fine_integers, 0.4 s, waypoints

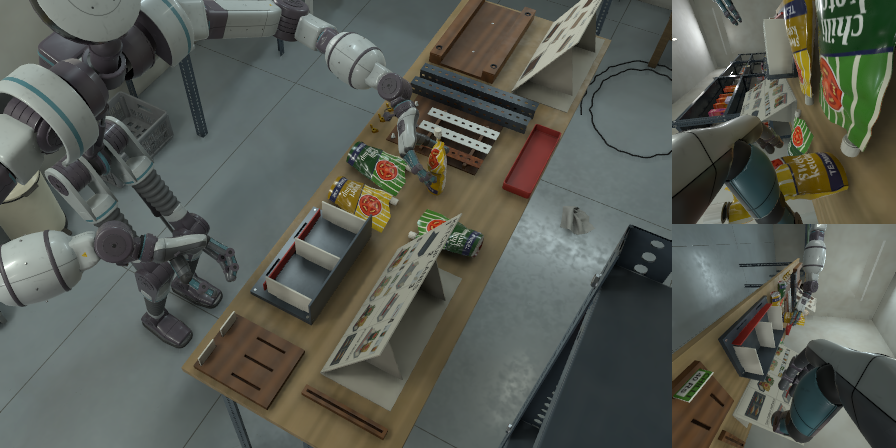R 578 -265 197, 84 -14 -52, 17 98 1, 34, tips 21 31 153, 30 85 154, 5 85 154. L 827 413 77, 88 3 -47, -9 99 -11, 119, tips 21 14 151, 30 -130 153, 6 -130 154. Base. Camera 1216 -812 1499, -30 51 -81, 87 50 -1
57769,-26490,19679,1894,21156,-947,3426,2141,3070,15277,3011,8548,15447,530,8524,15403,82694,41343,7677,-1631,20507,-581,11900,2146,1435,15135,2973,-12953,15336,569,-13006,15416,0,0,0

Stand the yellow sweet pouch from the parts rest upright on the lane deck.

57747,-26489,19684,1893,21156,-948,3432,2140,3013,15281,3007,8468,15456,532,8451,15399,82832,41072,7868,-6259,21897,1763,11900,2219,1519,15163,2964,-12987,15405,574,-13014,15409,-7,10,0
